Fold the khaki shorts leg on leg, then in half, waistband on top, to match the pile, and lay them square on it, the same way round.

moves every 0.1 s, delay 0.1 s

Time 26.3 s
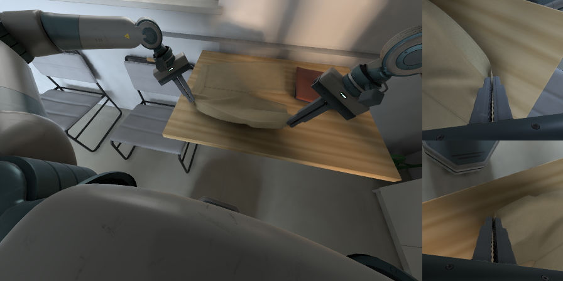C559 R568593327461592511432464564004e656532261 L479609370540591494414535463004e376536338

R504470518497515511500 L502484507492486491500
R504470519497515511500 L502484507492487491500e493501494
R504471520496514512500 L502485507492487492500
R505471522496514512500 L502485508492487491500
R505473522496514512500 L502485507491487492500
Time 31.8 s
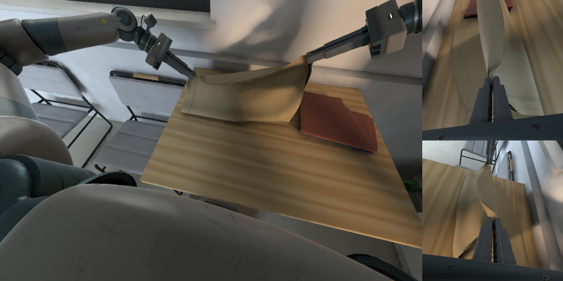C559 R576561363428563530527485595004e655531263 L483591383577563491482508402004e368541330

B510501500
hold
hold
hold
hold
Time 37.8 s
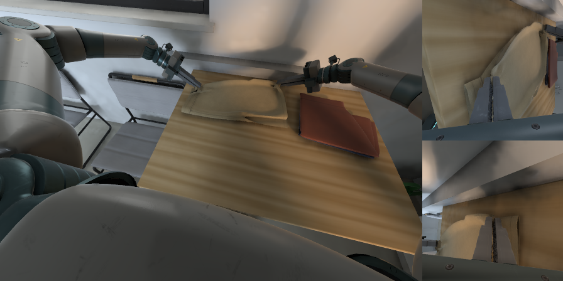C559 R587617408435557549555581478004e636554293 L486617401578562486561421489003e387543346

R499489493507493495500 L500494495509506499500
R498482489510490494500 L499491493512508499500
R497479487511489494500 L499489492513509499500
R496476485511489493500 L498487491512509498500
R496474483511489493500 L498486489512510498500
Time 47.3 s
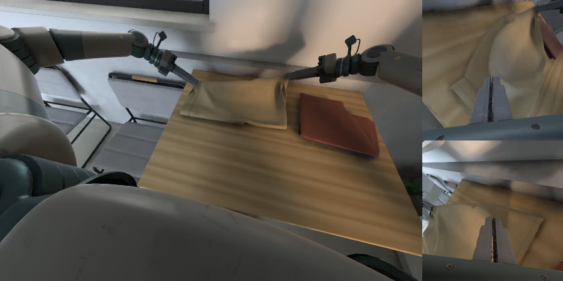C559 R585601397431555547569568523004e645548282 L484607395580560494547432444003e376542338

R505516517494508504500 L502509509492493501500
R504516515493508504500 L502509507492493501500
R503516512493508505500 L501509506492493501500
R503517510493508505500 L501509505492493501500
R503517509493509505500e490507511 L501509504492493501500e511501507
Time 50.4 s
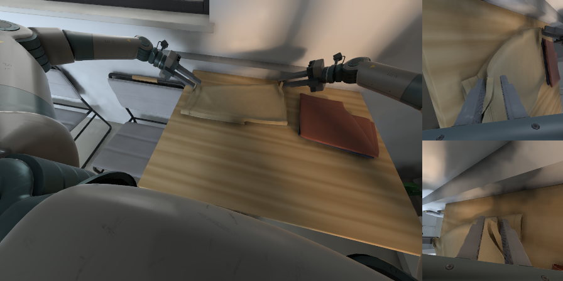C559 R589613405435556552558580485030e640552289 L484613400580560495558422479030e380543341

R520484483 L475483500
R521483483 L475481500
R520481483 L476480500
R518482484 L478481500
R515484487 L482483500
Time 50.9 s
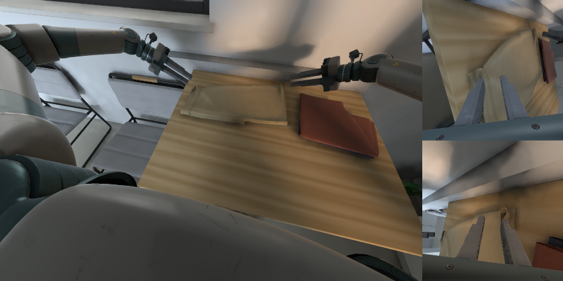C559 R597607399435556552558580485030e646548282 L474606401580560495558422479030e374541336

R511487490 L486487500
R507492494 L492491499
R503496496
L499497499
Le503497502
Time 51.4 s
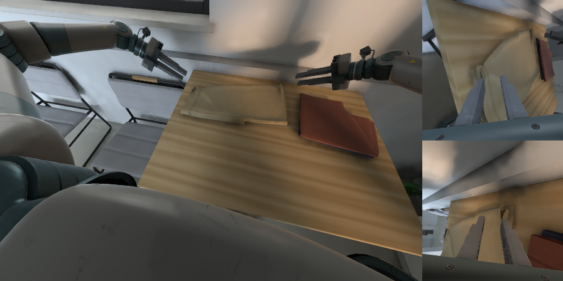C559 R601603396435556551558580485030e648546277 L469602401579560495558422479030e372539334

hold
L500499499
hold
R500498499501499499504 L500499499501500501505
R500497499504495494500 L500498498501500502500
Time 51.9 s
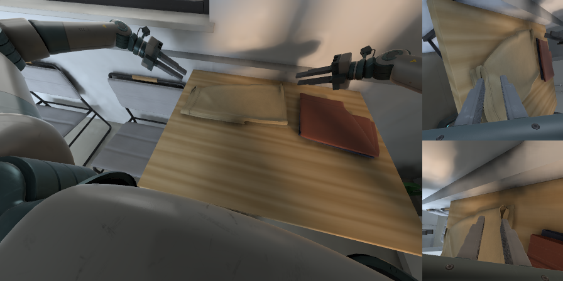C559 R601603396435556551558580485030e648546277 L469602401579560495558422479031e372538334

R499496498508491489504 L500496498501499504504
R499495497510488485500 L500494497501499505500
R498494497511487484505 L500493496502499506504
R498493497511487484500 L501493495502499506500
R498493497510486484504 L501493495502499506505
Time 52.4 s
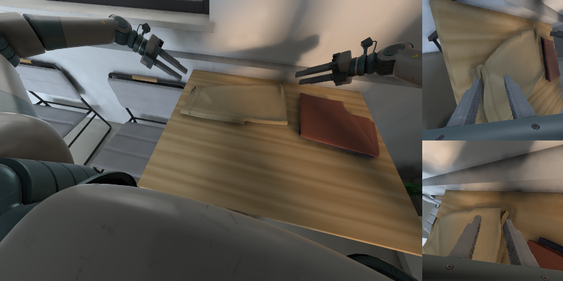C559 R601601395438561549571570504044e648543278 L469600400576565497563426478043e372536333

R497493496510486484500 L502493494502499506500
R496492497510485484505e494487508 L502492494502500506504
R495492496510485484500 L504491493502500506500
R494491497509485484504 L504492492501500506505
R493491497509485485500 L506492490501499506500
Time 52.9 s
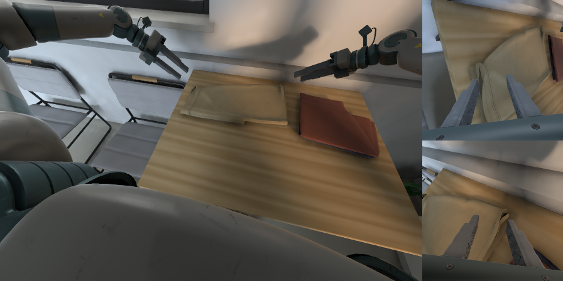C559 R599598394444569546583547532057e647537279 L470597398569572500570433477057e372529332

R491492498509485485505 L507492489502499506504
R490492498509484485500 L508492488502499506500e503493501
R489492498508484485504 L510492487502500506505e503497502
R488491499508483485500 L511492487501499506500e504497503
R487492499508483485500 L512492486501499506500e507491504
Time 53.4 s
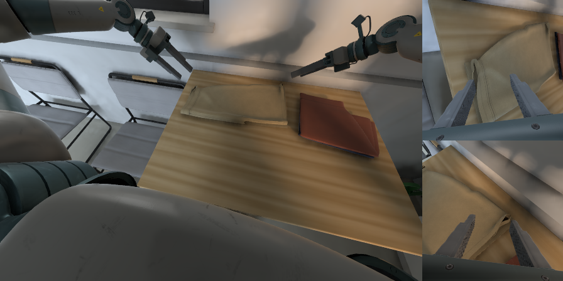C559 R595595394449574543581525553066e645533281 L473594394563578502576439476066e372526332

R485493500508483486500 L514492484501499506500
R484493500507483486500 L515493483502500506500
R482493501507483486500 L517494482502500506500e510490506
R481494501507483486500 L518495482502500506500e510493507
R479495502507482486500 L519495481502499506500
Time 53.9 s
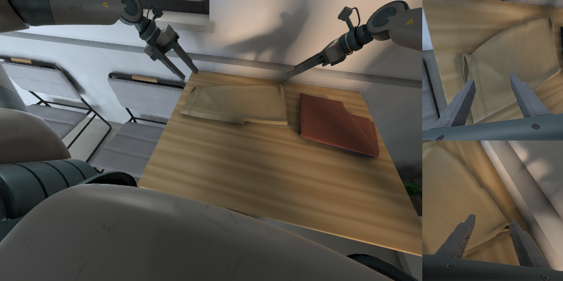C559 R587593395456581539565500576066e640528286 L480592387555583505581447475066e375521333

R479495502506482486500 L520496480501499505500
R478496503506481486500 L522496479501499505500
R478497503506482487500 L523498479501499506500
R476498504506481487500 L524498479502500506500
R476499504505481487500 L525499478502500506500
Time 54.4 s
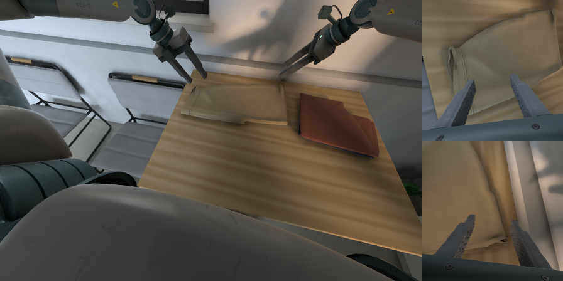C559 R578591396462586535541482590066e633524293 L489591379548588507586455476066e382514336

R476499504505481487500 L525501478502500506500e526486513
R475500505504481487500 L525502478502499506500e527490514
R475501505504481488500 L525503479502499506500
R475503506504481488500 L526503479501499506500
R475504505504480488500 L526504479501499505500
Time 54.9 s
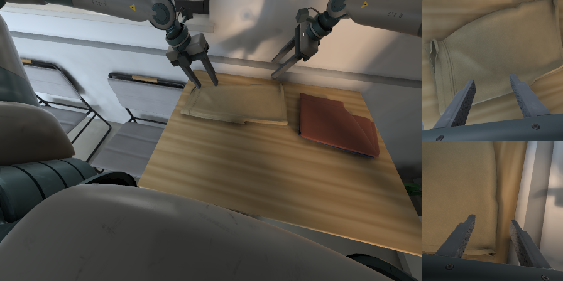C559 R569592399469590531512472595066e625522299 L498592371541591510589463475066e391509340

R476505505504480488500e472498520 L526505479501500505500
R476505505503480488500 L525506480502499505500
R477506506503480488500 L524507481502500506500
R478507506503480488500 L523508482502499506500
R479509506503480489500 L523509483502499506500
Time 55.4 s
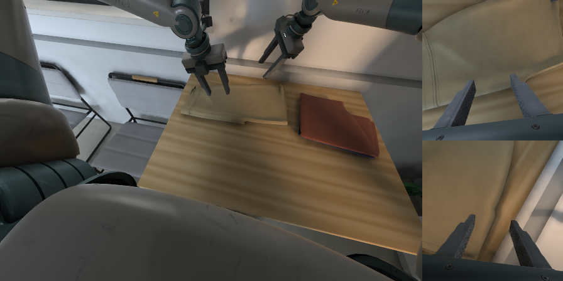C559 R557595402477594526475468592066e612521308 L510595362532594513593472475066e409501346

R480509505502479489500 L522510484502499506500e543490509
R481510505502479489500 L521511485502500506500e543490507
R483511505501479489500 L519511486501500506500
R484512505501479489500 L518512488501499505500
R485512505500479489500 L516512489501499505500
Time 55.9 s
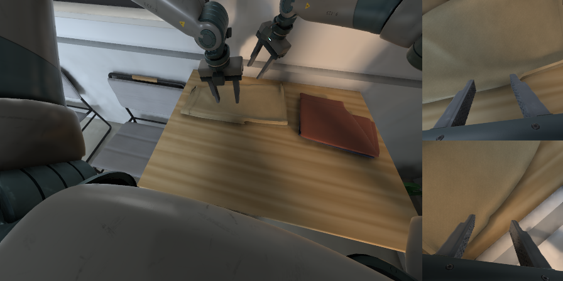C559 R550599404484596523447472580066e603523314 L518599357524596515595480476066e424497348

R486512505500479490500 L515513490502499506500
R487513504500479490500 L514513491502499506500
R489513503500479490500 L513514492502499506500
R491514503500479490500 L511514494502500506500
R492513503499479490500 L509514495502500506500
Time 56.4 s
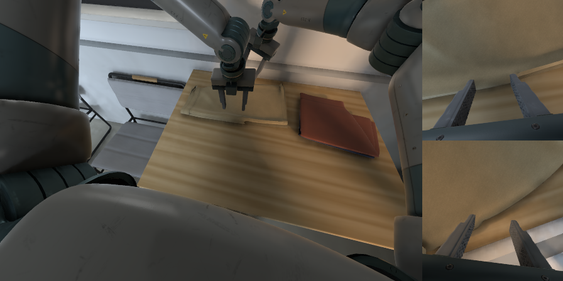C559 R544605407492598519421482559066e591527319 L524605353515597517597489477066e439496350

R494513503499479490500 L508513496502500506500
R494513502498479491500 L507513497502499505500
R496513502498478491500 L506513498502499505500
R497512502498480492500 L505513498502499505500e525505501
R497512501499486494500 L504512499e520505501
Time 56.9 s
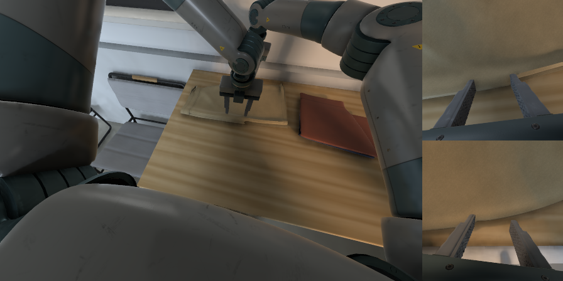C559 R542611408500599515405495531066e581532323 L527612352507598520597497478066e451498350

R498511501 L503511499
R499510501 L502510500500500501500
R500509501 L501509500
R500508500 L501508500
R500507499 L501507500
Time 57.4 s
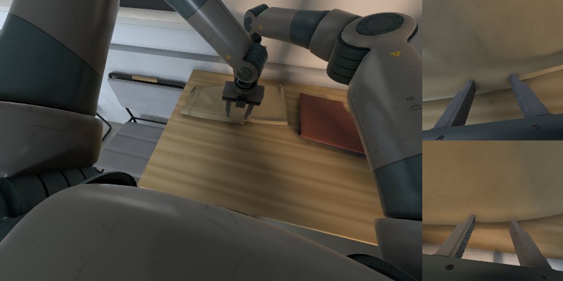C559 R541616409503599514402500522066e577536324 L528617352504598521597500478066e458500351

hold
hold
R500499499
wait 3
R500500498
R500502498500500499500 L500500500
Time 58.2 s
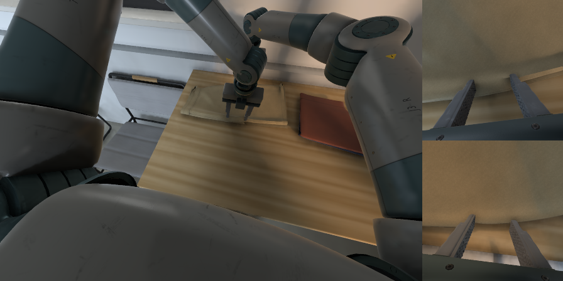C559 R541618410503599514403499522066e577537324 L528618352504598521597500478066e458502351

R500504498
R500505499 L500501500
R500504499
R501504499 L500501499
R501503499 L500501499
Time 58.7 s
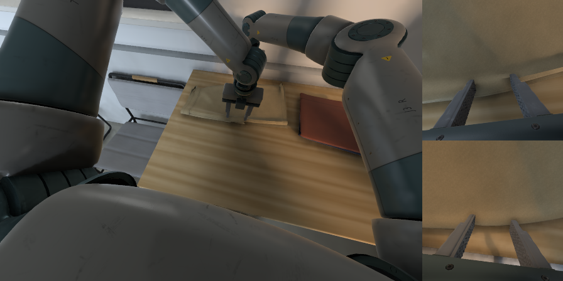C559 R541620410504599514403500522066e576538324 L528619353504598521597500478066e458502351

R501504499 L500501499
R500504499
R500504499 L501501500
R500503499
R500503500 L500501499
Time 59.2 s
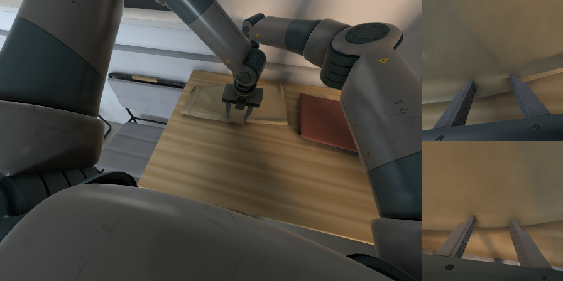C559 R541622410504599514403500522066e576539325 L528619353504598521597500478066e458503352

R500504500 L500501499
R500504500
R501504499 L500501500
L500501500
R501503499 L500502500
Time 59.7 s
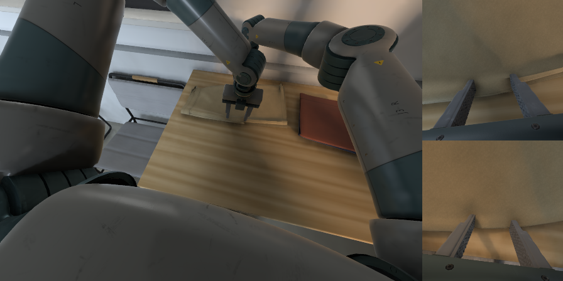C559 R541622410504599514403500522066e575540325 L528620353504598521597500478066e459503352

hold
R500502499500500500500
L500501499
R500503499 L500501499
L500501499
L501501500
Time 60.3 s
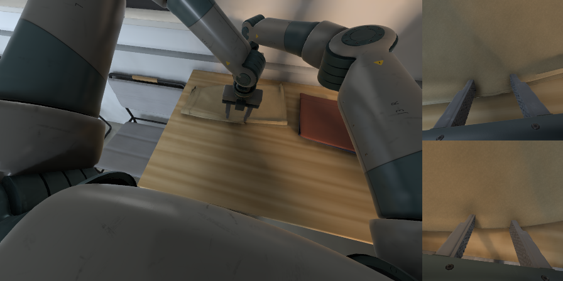C559 R541622410503599514403500522066e575541325 L528621353504598521597500478066e459504352

R500502499
L500502500
hold
hold
L500500499
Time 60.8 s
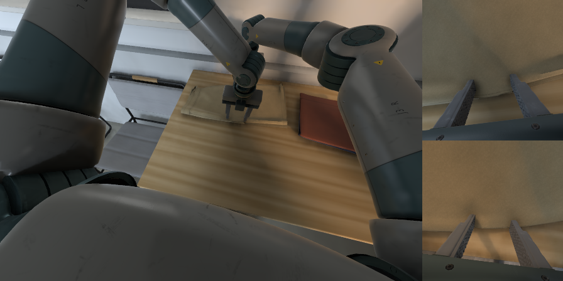C559 R541622410503599514403500522066e575540325 L528621354504598521597500478066e459504353

R501503499
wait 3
L500501499
L500502499
hold
hold
L500502500
hold
hold
L501501500500500500500
hold
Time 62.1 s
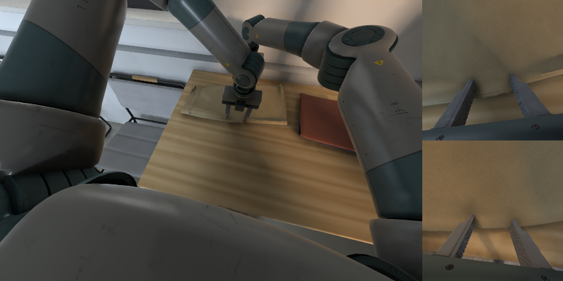C559 R541622410503599514403500522066e575541325 L529622354505598520598500478066e459505353

hold
L500502500
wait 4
R500502499500500500495 L500502499500500500495
hold
R500503499
L500502500
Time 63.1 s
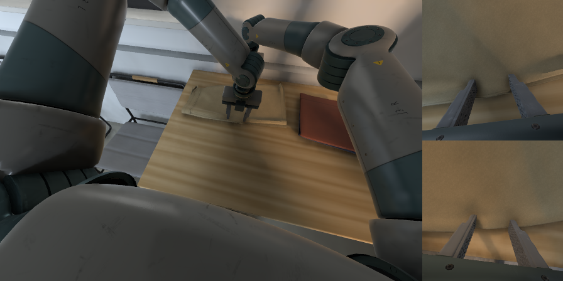C559 R541622410503599513403500522061e575541325 L529622354505598520598500478061e459505353

R501503499500500500496 L500502500500500500495
hold
R501503499500500500494 L500502500500500500495
hold
R500503499500500500496 L500502500500500501495
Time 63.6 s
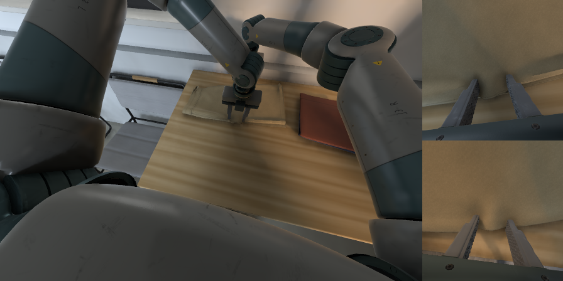C559 R541622410503599513403500522051e575541325 L529622354505598520598499478051e459505353

hold
R500503499500500500494 L500502499500500500495
hold
R501502499500500500496 L500503499500500500495
hold
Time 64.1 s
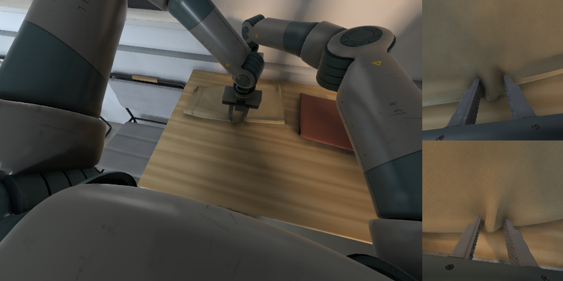C559 R541622410503599513403500522038e574541325 L529622354505598520598500478037e459505353

R501503499500500500494 L500502499500500500495
hold
R500503499501500500495 L499503500500500500495
hold
R501503498500500500495 L500503500500500500495
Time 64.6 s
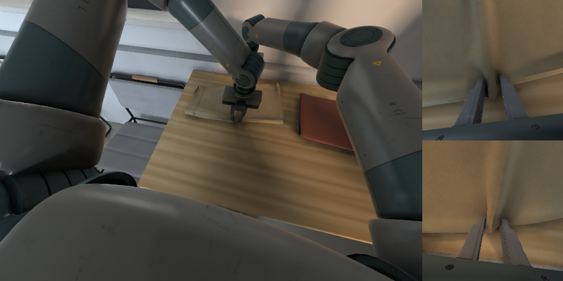C559 R541622411503599513403500522028e574541325 L529622354505598520598500478028e459505353

L500502499
R501503499500500500494 L500503499500500500494
hold
R501503499500500500495 L499503499500500500494
hold
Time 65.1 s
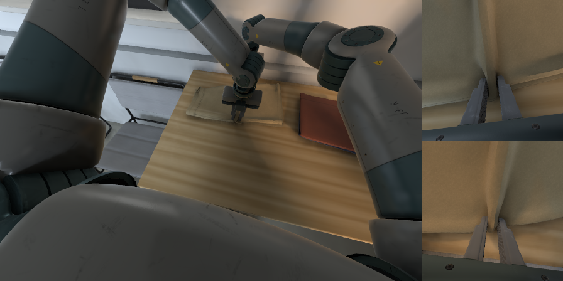C559 R541622411503599514403500523015e575541325 L529622354505598521598500478015e459505353

R500503499500500500494 L499503499500500500495
hold
R500503499500500500496 L500503499500500501494
hold
L500503499499500501495
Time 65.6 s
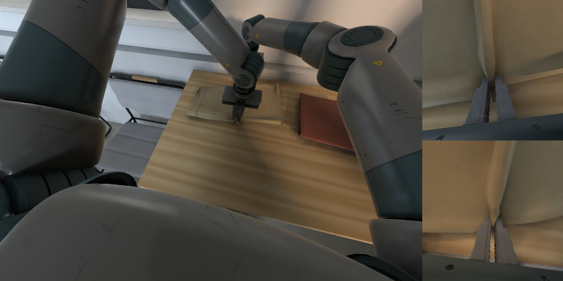C559 R541622410503599513403500523008e575541325 L529622354505598521598500478011e459505353

L499502499499500500495
L499502499500500500495
hold
L500503499
hold
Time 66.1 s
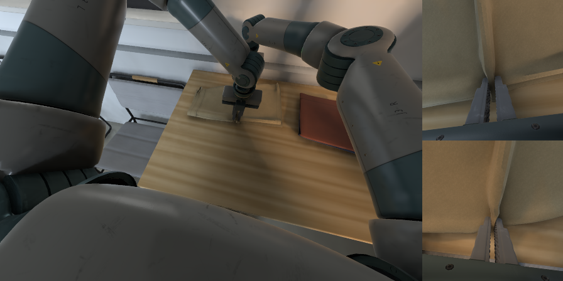C559 R541622410503599513403500523008e575541325 L529622354505598521598500478010e459505353

hold
hold
hold
hold
L499502499
hold
hold
R500502499 L500503499
hold
R500503499
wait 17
R500502499
hold
R500503499
hold
hold
L499502499
hold
hold
L500503499
hold
hold
hold
hold
hold
hold
hold
hold
hold
hold
hold
hold
hold
hold
R500499499501499500500 L499500498499500500500
R500496499 L499497498
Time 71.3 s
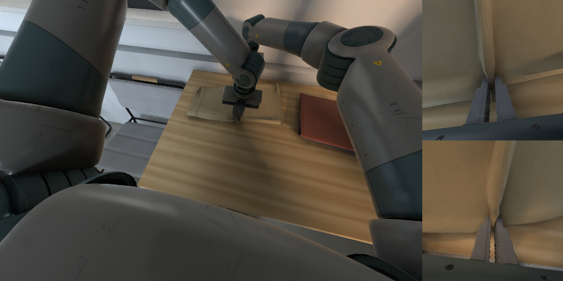C559 R541622410503599513403500523008e575541325 L529622354505598521598500478010e459505353

R500492499 L500494499499501501500
R500488499 L500490499499501501500
R500485499 L500487498
R501484498 L500484498
R500482498 L500483498
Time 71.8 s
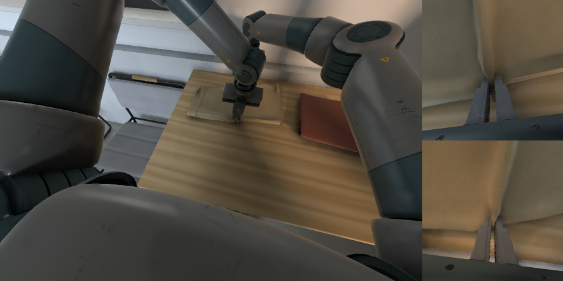C559 R541619410503599514402500522008e576538324 L528618354504598520597500477010e457503352

R500480498 L500481499
R500479499 L500480499
R500478499 L500478499
R500477499 L501477499
R500476499 L500476499e494488494
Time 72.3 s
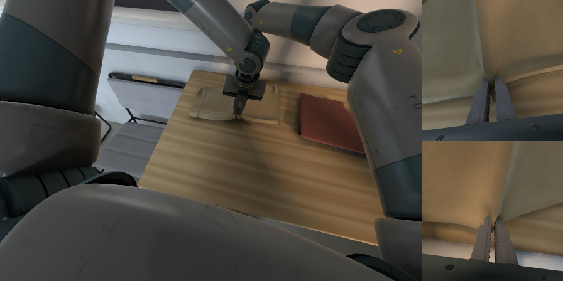C559 R541612410503599514402500522008e576534324 L528611354504598520597500477010e455499350

R500475498 L500475499e494487494
R501475498 L500474499e494487494
R501473498 L500474499e493488494
R500472499 L501473499
R500472498 L500473499
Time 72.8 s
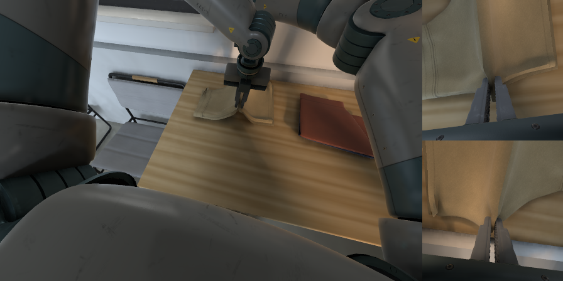C559 R541601410503599514402500522008e576529323 L529601354505598520597500477010e452493347

R500471498 L500471499
R500471498 L500471499
R500472498 L500471499
R500471499 L501471499
R500471498 L500471498
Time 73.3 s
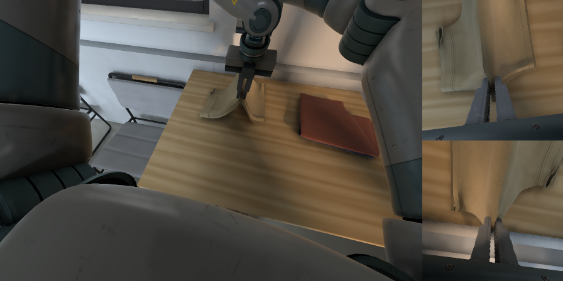C559 R541588410503599514402500522008e574522322 L529588354504598520597500477010e448487344

R501471498 L500471498
R501471497 L500471498
R502471497 L500472498
R502472495500501500500 L501472497500501500500
R503473494500502500500 L501473495
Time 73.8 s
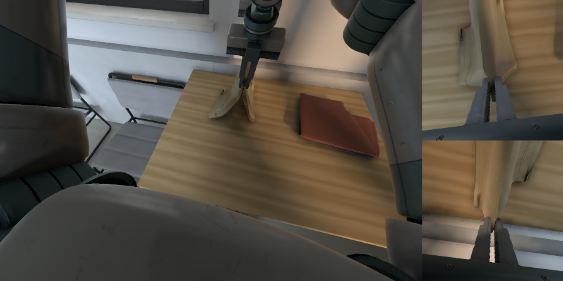C559 R541578410503599514402500522008e572517321 L528578354504598520597500477010e445483341

R504473492 L501474493500502500500e496490493
R506474490500503499500 L500474492500503500500e496490492
R506474489500503500500 L501474491500503500500
R507476487500503500500 L500476490500503500500
R508477487500503500500 L500477489500503500500
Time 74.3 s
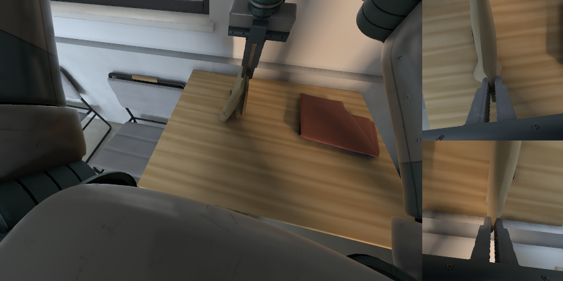C559 R543566407504599514403500526008e573510319 L529566351505598519597500474010e443477337

R508478486500504500500 L501478489500504500500
R508480486500504500500 L501479489500504500500
R508481486500504500500 L501480489500504500500
R508482486500503500500 L501482489500504500500
R507484486500503500500 L500484489500503500500
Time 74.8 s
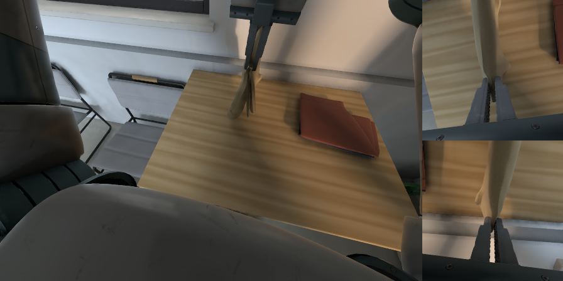C559 R547557402505599514405500531008e579504315 L529557347507598519595500469010e441474334

R507485487500503500500 L500486490500503500500
R506488488500503500500 L500487491500503500500
R505490490500503500500e503493496 L500489492500503500500
R503493493e501495497
hold
